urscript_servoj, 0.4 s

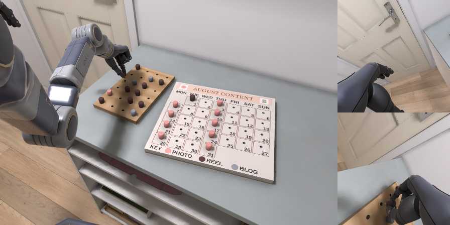R joints -25 31 17 67 -25 -59 -2, 616 -128 821, 5 -29 -96, 99 16 0, 5, tips 15 32 124, 16 60 125, 7 44 66, -10 41 58, -21 40 53. L joints 4 31 -2 108 2 -103 -1, 514 208 1006, 0 0 -100, -100 0 0, 96, tips 15 12 123, 21 -106 124, 4 -106 125, -13 -107 122, -28 -104 102. Torso joints 619. Base. Camera -80 -486 1353, 69 18 -70, 23 -97 -3
servoj([-0.4413, 0.5346, 0.3006, 1.1687, -0.4301, -1.0256, -0.0378]) # right
rq_move(242) # right
set_thumb([0.015, 0.032, 0.124]) # right
set_index([0.016, 0.060, 0.125]) # right
set_middle([0.007, 0.044, 0.066]) # right
set_ring([-0.010, 0.041, 0.058]) # right
set_little([-0.021, 0.040, 0.053]) # right
servoj([0.0659, 0.5480, -0.0325, 1.8893, 0.0379, -1.7908, -0.0116]) # left
rq_move(0) # left
set_thumb([0.015, 0.012, 0.123]) # left
set_index([0.021, -0.106, 0.124]) # left
set_middle([0.004, -0.106, 0.125]) # left
set_ring([-0.013, -0.107, 0.122]) # left
set_little([-0.028, -0.104, 0.102]) # left
set_torso([0.619])
set_base([0.000, 0.000, 0.0000])

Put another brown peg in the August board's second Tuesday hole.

servoj([-0.3464, 0.4336, 0.3287, 1.3826, -0.2707, -1.0974, -0.2749]) # right
rq_move(255) # right
set_thumb([0.017, 0.049, 0.118]) # right
set_index([0.018, 0.044, 0.120]) # right
set_middle([0.007, 0.044, 0.064]) # right
set_ring([-0.010, 0.042, 0.057]) # right
set_little([-0.021, 0.041, 0.052]) # right
